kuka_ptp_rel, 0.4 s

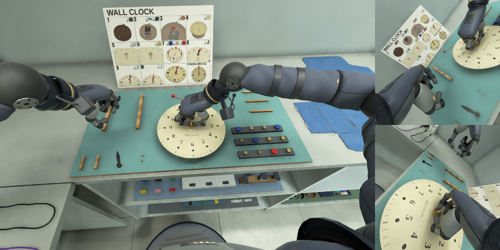R joints 81 46 -91 111 91 -49 -16, 464 -69 49, 0 0 -100, 21 98 0, 9, tips 17 29 107, 18 64 108, 7 43 66, -10 41 59, -21 40 53. L joints 77 62 -71 131 67 -71 42, 456 167 139, 0 0 -100, -88 48 0, 11, tips 17 -29 107, 18 -65 108, 7 -44 74, -10 -41 66, -21 -39 60. Torso joints 674. Camera 124 -10 517, 59 -8 -80, -13 -99 0

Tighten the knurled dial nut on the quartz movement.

R: PTP_REL {A1 -9.85, A2 -0.93, A3 9.06, A4 11.27, A5 -36.42, A6 -15.49, A7 53.89}
R: GRIP(0.0)
R: SET_middle({middle_x 0.0, middle_y 1.0, middle_z -1.9})
R: SET_little({little_x -0.5, little_y 1.2, little_z -2.0})
L: PTP_REL {A1 -0.05, A2 0.11, A3 -0.01, A4 -0.03, A5 0.03, A6 0.13, A7 -0.11}
L: GRIP(11.0)
